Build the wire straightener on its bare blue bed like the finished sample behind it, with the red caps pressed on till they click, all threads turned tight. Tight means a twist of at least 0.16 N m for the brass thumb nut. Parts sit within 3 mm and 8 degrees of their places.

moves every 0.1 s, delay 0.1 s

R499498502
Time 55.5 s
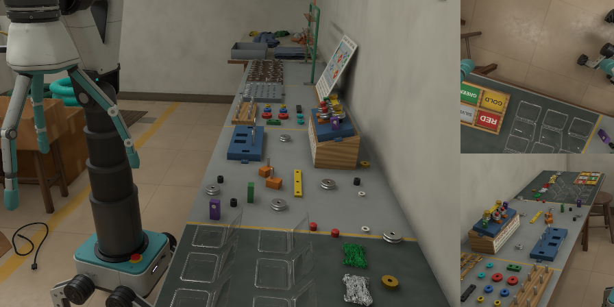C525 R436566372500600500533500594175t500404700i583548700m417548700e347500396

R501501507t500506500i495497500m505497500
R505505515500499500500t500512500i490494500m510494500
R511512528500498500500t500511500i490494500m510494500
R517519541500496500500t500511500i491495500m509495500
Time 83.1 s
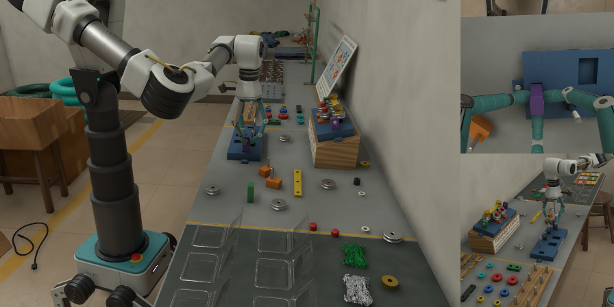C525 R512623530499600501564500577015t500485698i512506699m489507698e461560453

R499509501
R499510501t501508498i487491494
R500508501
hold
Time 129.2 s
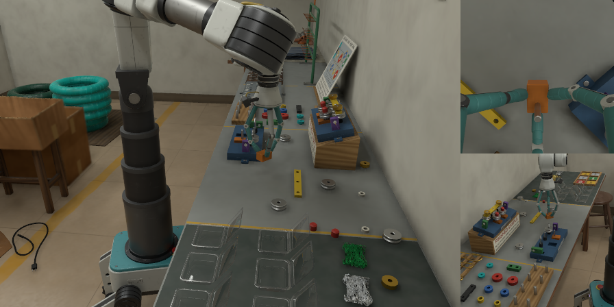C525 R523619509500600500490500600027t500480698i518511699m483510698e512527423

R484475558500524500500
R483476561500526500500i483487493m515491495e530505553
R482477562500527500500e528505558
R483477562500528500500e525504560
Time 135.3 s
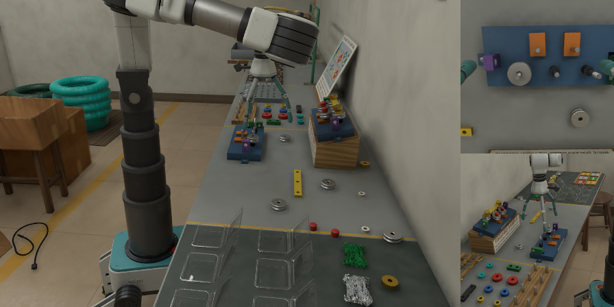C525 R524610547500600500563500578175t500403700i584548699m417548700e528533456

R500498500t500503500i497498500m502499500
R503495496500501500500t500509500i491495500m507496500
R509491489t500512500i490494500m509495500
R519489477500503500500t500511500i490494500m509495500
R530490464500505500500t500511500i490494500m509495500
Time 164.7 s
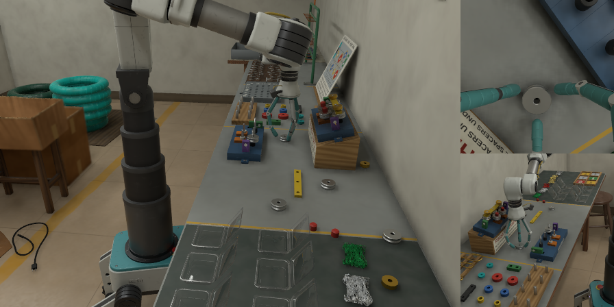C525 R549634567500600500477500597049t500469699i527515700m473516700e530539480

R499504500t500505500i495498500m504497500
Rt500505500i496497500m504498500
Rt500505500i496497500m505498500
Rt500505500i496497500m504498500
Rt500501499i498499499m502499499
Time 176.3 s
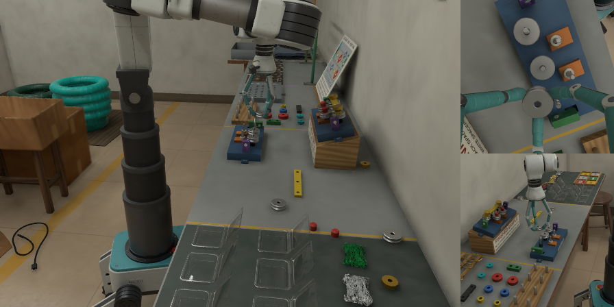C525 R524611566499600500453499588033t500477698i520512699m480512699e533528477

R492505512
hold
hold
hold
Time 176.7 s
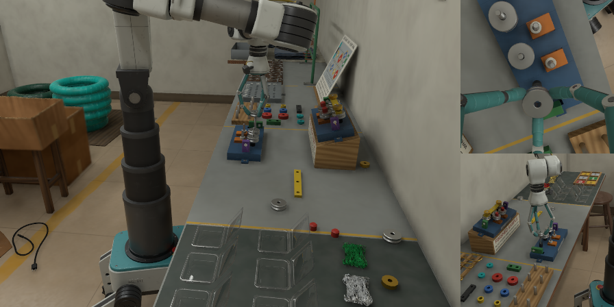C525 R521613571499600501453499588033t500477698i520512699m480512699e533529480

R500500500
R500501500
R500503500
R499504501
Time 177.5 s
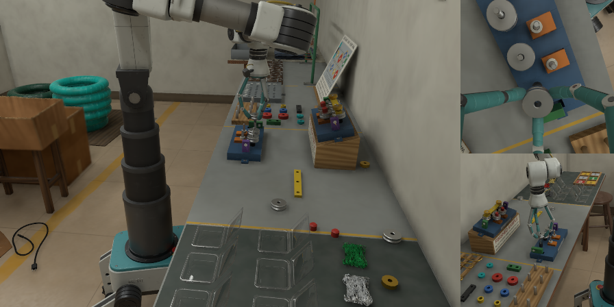C525 R521617570499600501452499588033t500477698i520512699m480513699e532532480

R499524501e497510501
R499521501
R499514501
Rt500516496i476487491
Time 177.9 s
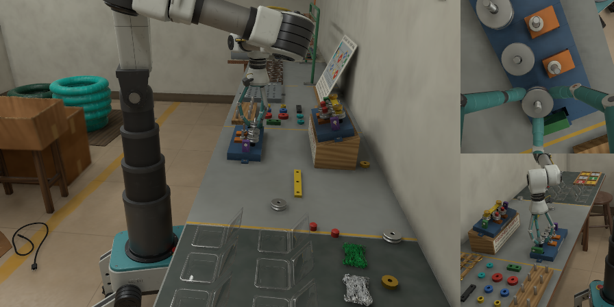C525 R521625570499600501453499588033t500477698i520512699m480513699e531535480

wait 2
Rt500508498i487493496m512493496
R500498501t500500499i500500501m501500500
R500490501t500499500i501500500m499501500
R502482502500500502500t500499500i501501500m499501500
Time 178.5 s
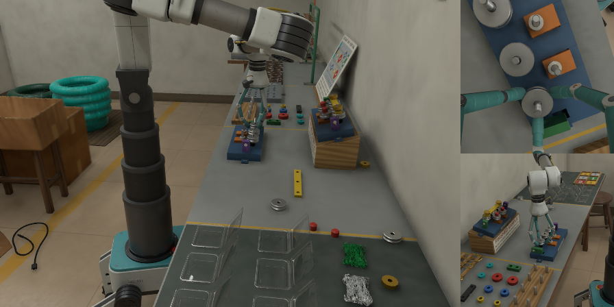C525 R521625571499600501453499588036t500476698i522512700m480513699e531535481

R510477506501502511500t500498500i501501499m498501500
R519478510502505523500t500498500i501501499
R527485514503507534500t500496500i504502500m496502500
R530491516504508540500t500497501m496501501
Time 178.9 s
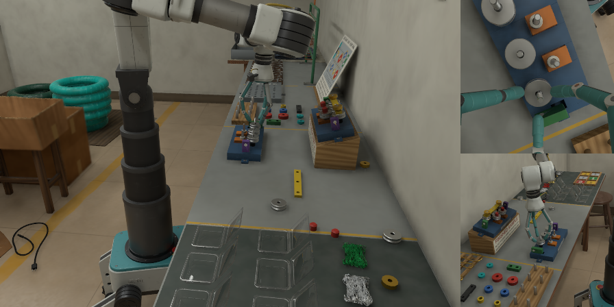C525 R525618572484599502456491589041t500473698i524514699m478514699e532532480

R527497517503507539500t500497501
R524500516503506535500i501501500m498500500
R520503515502505530500
R514505513501504522500
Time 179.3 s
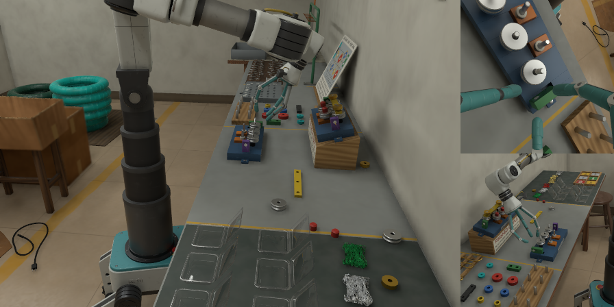C525 R532616578444582509472470591048t500470699i526515699m474515699e530538494

R506507510500502513500
R501505506500501505500
R499503503
hold
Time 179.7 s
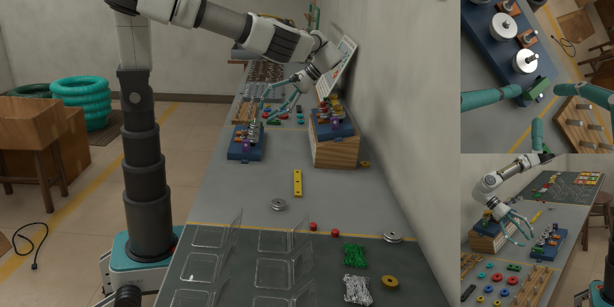C525 R533617581431572512480465591048t500470699i527515699m474515699e527540503

hold
hold
Rt500508500i493496500m507496500
R499499500500500500500i479488494
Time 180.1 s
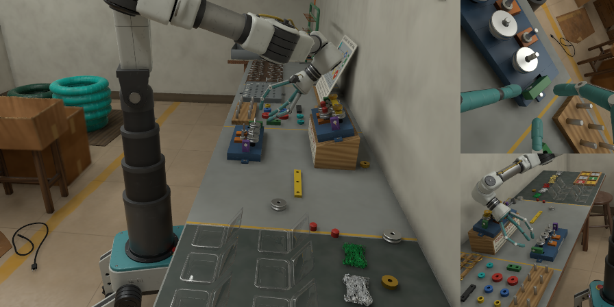C525 R534618582432572512480465592044t500472699i525514699m475514699e527540503

Ri478487493
Ri479488491
Ri480488489
Ri480489488
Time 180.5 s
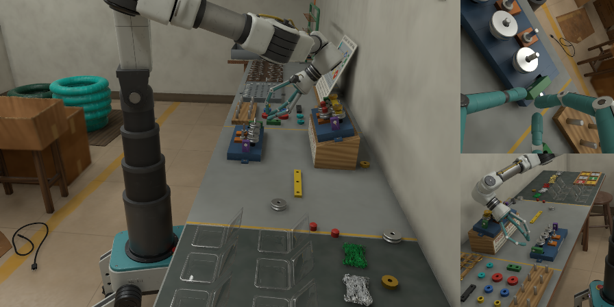C525 R534618581432572512480465591021t500478699i495497688m480511699e527541503

Ri481489487
Ri482490485
Ri484490484
Ri488493486
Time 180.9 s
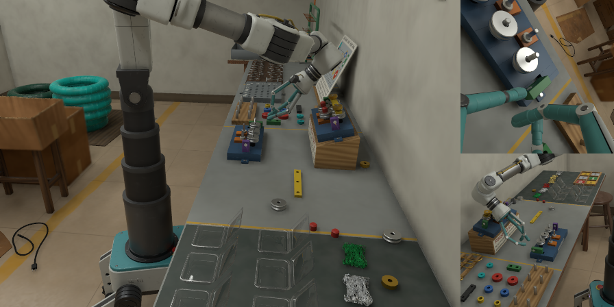C525 R534618581432572512480465591040t500478699i471483669m480511699e527541503

Ri493496488
Ri496498490
Ri497499491
Ri498499491
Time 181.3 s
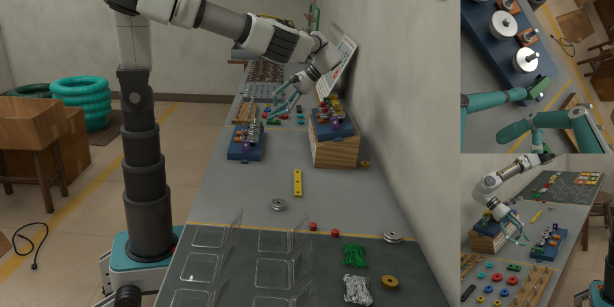C525 R534618581432572512480465591046t500478699i463479654m480511699e527541503

R495503501i499499496
R488509502i500499496
R482515503i500500496
R480518503
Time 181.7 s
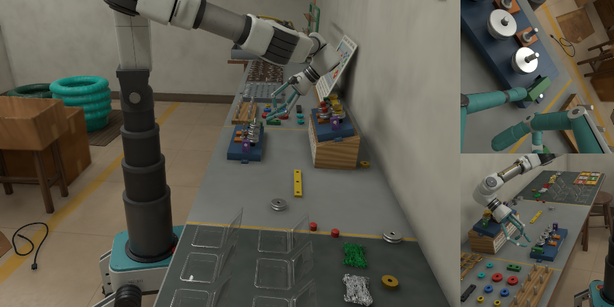C525 R531620582432572512480465591046t500478699i462478646m480511699e526542502

R481517503i499500496
R484515503i499500496
R488509502i499500496
R493505502i500500496
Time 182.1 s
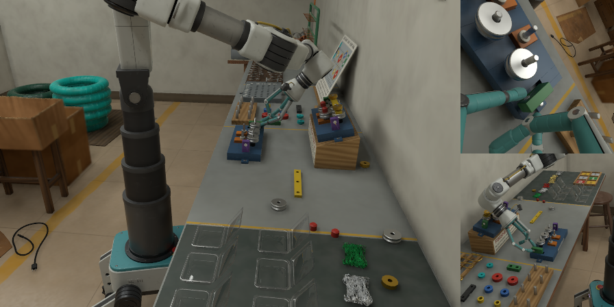C525 R526626583432572512480465591047t500478699i461478641m480511699e525546501

Re501498502
Ri500500496
hold
Ri500500496
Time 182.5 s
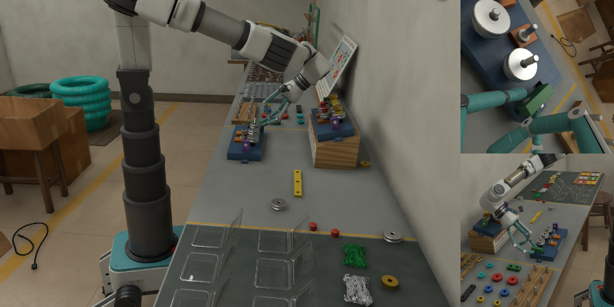C525 R525626583432572512480465591047t500478699i461478636m480511699e525546501

Rt500503501i500500496m503498501
R499499500
Rt500503501i500500496m503498501
Rt500504501m504498501
Rt500505500i500500496m505498500
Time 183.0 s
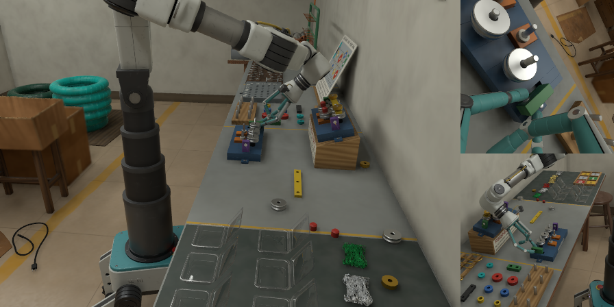C525 R525626583432572512480465591042t500481701i461478631m484509700e526546501

Rt500506500i500500497m506497500
Rt500507499i500500497m506497499
Rt500507499i501500497m506496499
Rt500508498i501500497
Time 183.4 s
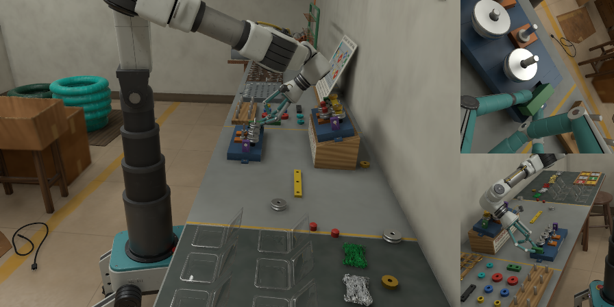C525 R525626583432572512480465591036t500487701i461478627m488509701e526546501

Rt500509497i501500497m505494498
Rt500510497i500500497
Rt500510497
hold
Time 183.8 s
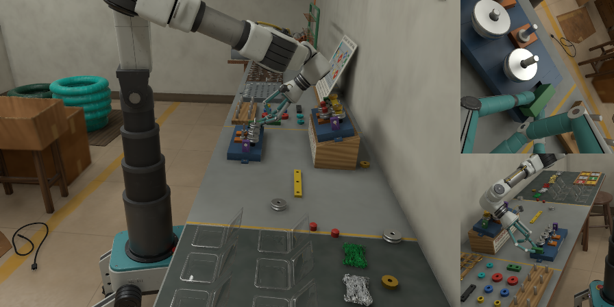C525 R525626583432572512480465591034t500490700i462478623m487511702e526546501

hold
R498490501
R498482501500500499500
R496474500500500492500
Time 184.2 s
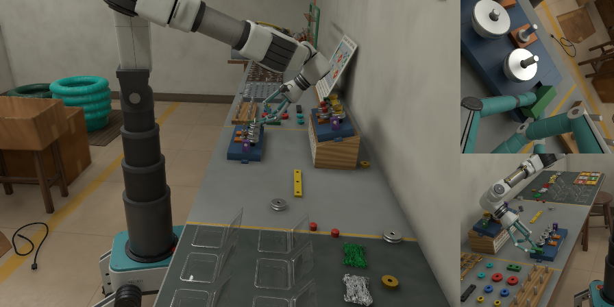C525 R525625583432572512480465592034t500492700i462478623m486512702e526545500

R493471500500499483500
R489474499499499471500
R485479500499498462500
R481485500499498457500e513465476
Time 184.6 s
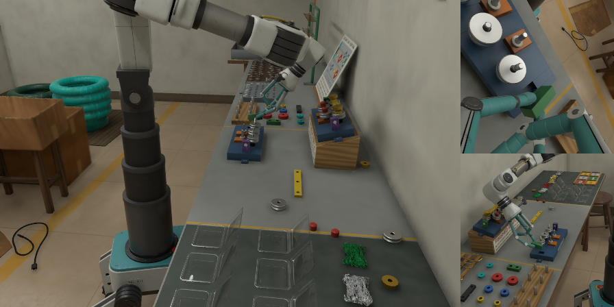C525 R524618583449585511472472592034t500492700i462478623m486512702e531537489

R478489501500497455500e509469491
R476493501499497454500
R476496501499497454500
R476500502498497453500
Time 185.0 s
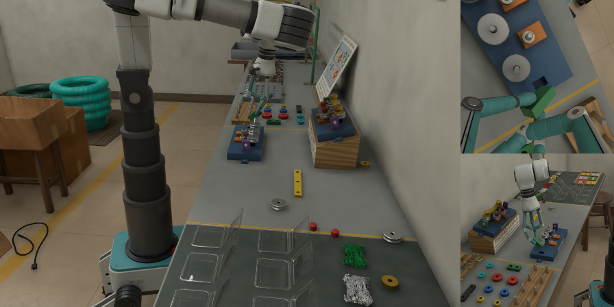C525 R521616582499600507459493591034t500492700i462478623m486512702e533528489

R477503501497498453500
R478507502497498452500
R479511502497498454500
R483514502498498465500
